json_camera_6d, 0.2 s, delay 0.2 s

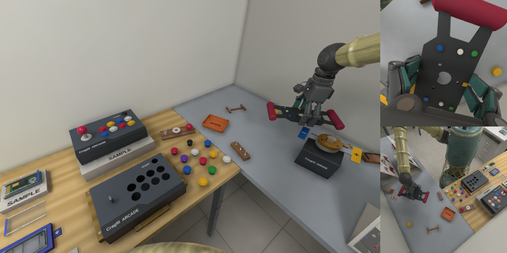R 455 -43 683, -1 76 65, 23 -63 74, 99. Base. Camera 575, 0 -76 -65
{"arm": {"position": [0.455, -0.043, 0.683], "rotation": [-0.972, -0.159, 0.172, 0.234, -0.633, 0.738], "gripper": 0.099}, "base": [0.000, 0.000, 0.000]}

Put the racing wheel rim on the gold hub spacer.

{"arm": {"position": [0.508, 0.002, 0.613], "rotation": [-0.807, -0.386, 0.446, 0.590, -0.522, 0.617], "gripper": 0.090}, "base": [0.000, 0.000, 0.000]}
